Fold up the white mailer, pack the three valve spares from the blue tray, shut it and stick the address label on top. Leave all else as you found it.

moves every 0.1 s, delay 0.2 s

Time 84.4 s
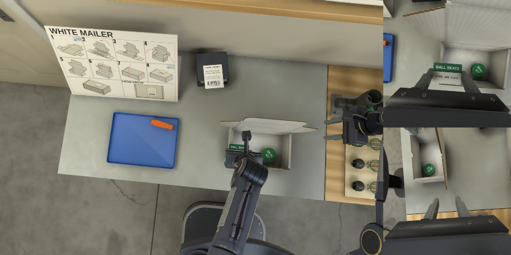C581 R610726282465594501510503599040e615672205 L545741265503595530600500492068e513654184

L508502500e510503501
L502500499
hold
hold
hold
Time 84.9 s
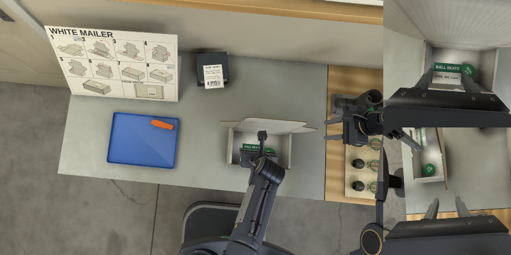C581 R610726282465594501510503599040e615672205 L552744266503595530600500491068e518655184

hold
L498499499
hold
L498499499
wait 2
L499516499
L500532499
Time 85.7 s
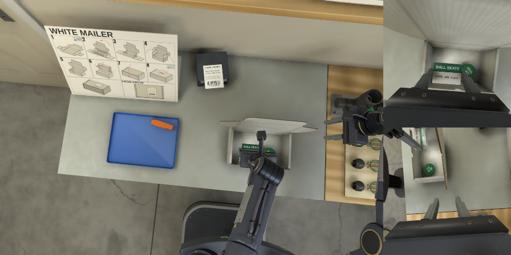C581 R610726282465594501510503599040e615672205 L551744266503595530600500491068e517655184

L500542499
L500540499
L499531499
L499521499
L499510499
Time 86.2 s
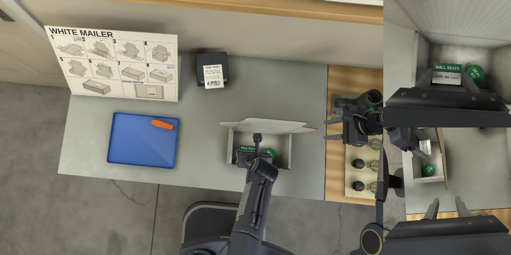C581 R610726282465594501510503599040e615672205 L552761266503595530600500492068e523660191

hold
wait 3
L499499499500500500510
hold
hold
hold
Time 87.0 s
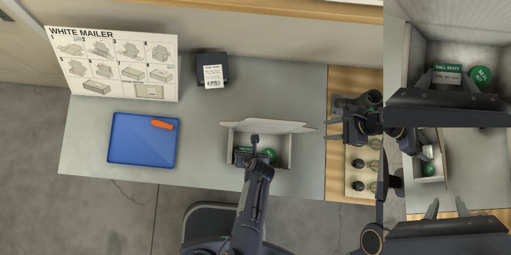C581 R610726282465594501510503599040e615672205 L552765266503595530600500491068e524661192

hold
hold
L499491499
L499476499
L499461498
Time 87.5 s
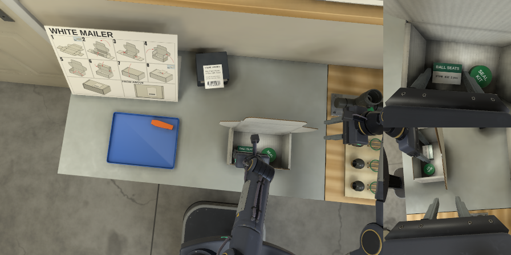C581 R610727282465594501510503599040e615672205 L552764266503595530600500491078e524660191

L499453497
L492453496
L477460495
L462471496
L452488499
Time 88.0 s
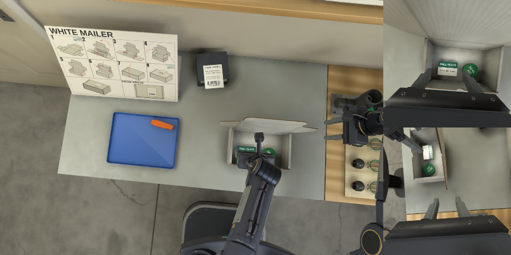C581 R610726282465594501510503599040e615672205 L547742265503595530600500491078e513654183

L446498503500501500500
L444501504
L445501504
L444501504500501501500e476499498
L445501507500502501500e480501502
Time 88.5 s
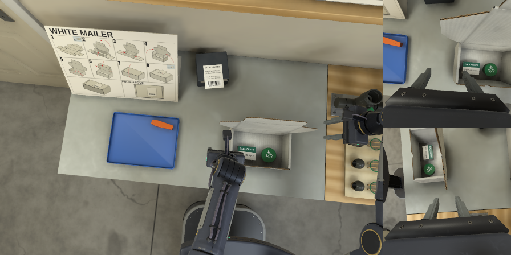C581 R610726282465594501510503599040e615672205 L520739267504595530600499490078e496651181

L448501512500503500500e482503507
L450502519500504500500
L452502526500505500500
L455503530501506500500
L457503532501507500500
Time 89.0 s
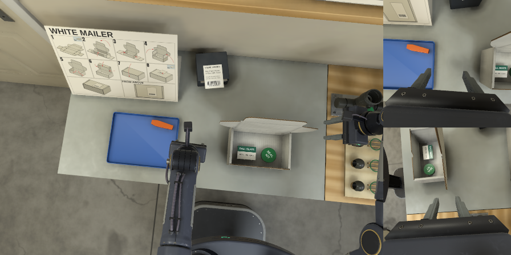C581 R610726282465594501510503599040e615673205 L492740275505595530599499484078e487653186

L460504531500507501500
L463505529500506501500
L472505522501505500500
L482503513501503500500
L492501505
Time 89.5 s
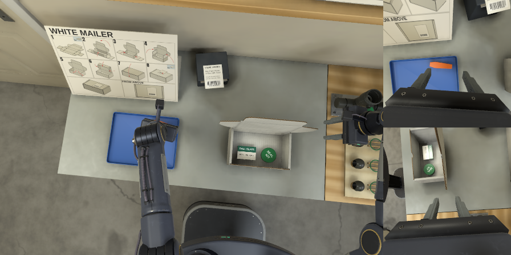C581 R610726282465594501510503599040e615672205 L473743291509595529596500473078e481661201

L498499501
L500499500500500500500
hold
hold
L500511499500500500521
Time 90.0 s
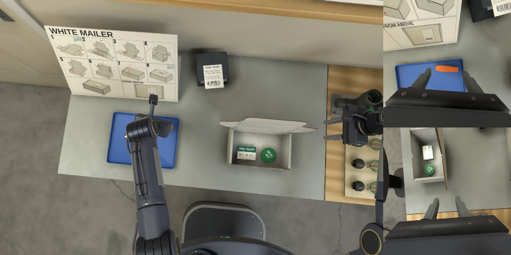C581 R610726282465594501510503599040e615672205 L470744293509595529596500472078e481662203

L500523499
L500529500
L500528500
L500526499
L500524499
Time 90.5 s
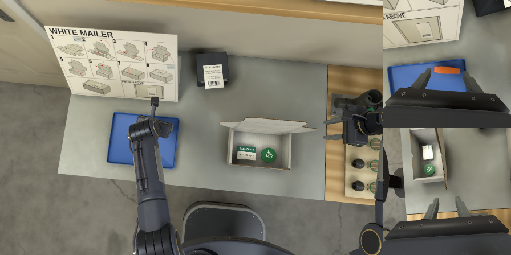C581 R610726282465594501510503599040e615672205 L470755294509595529596500472089e480665207

L500522499
L500519499
L499511499
hold
hold
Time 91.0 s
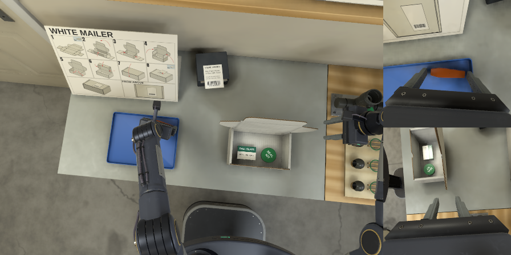C581 R610726282465594501510503599040e615672205 L470765294509595529596500472099e480668211

hold
hold
L501499499
hold
L501499499
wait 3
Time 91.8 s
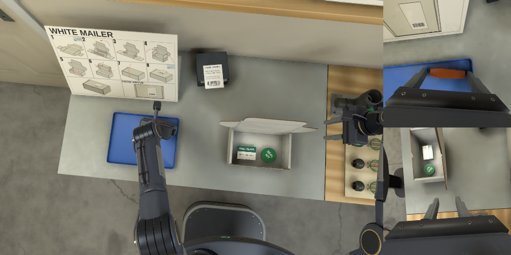C581 R610726282465594501510503599040e615672205 L471765293509595529596500472099e480668211

L500499499500500500477
hold
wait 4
L502491499
L504477498501499500500e507492492
L508462496501498500500
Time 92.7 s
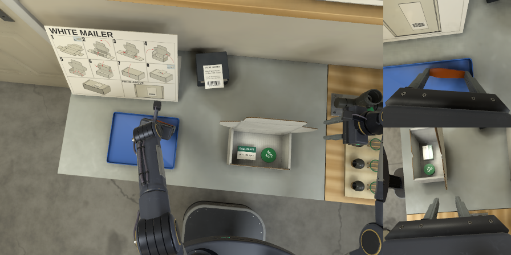C581 R610726282465594501510503599040e615672205 L471765293509595529596500472085e480667211

L514453494500497500500
L524455490500496500500
L536463486500494500500
L546476482499493500500
L551487481499493500500
